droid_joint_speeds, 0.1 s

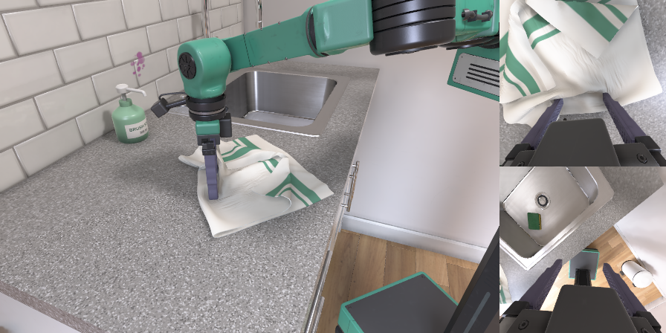R joints 119 6 -90 78 117 -98 74, 447 53 1150, 0 0 -100, 0 -100 0, 80. L joints 73 121 -92 97 96 -72 -132, 181 624 924, 0 1 -100, -96 29 0, 78. Torso joints 785. Camera -337 748 1284, 79 -31 -53, -37 -93 -2

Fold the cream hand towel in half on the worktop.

[0.00, 0.01, 0.00, 0.01, 0.00, 0.00, 0.00, 0.00, 0.17, 0.32, -0.12, 0.40, -0.10, -0.04, -0.59, 0.02, 0.000]
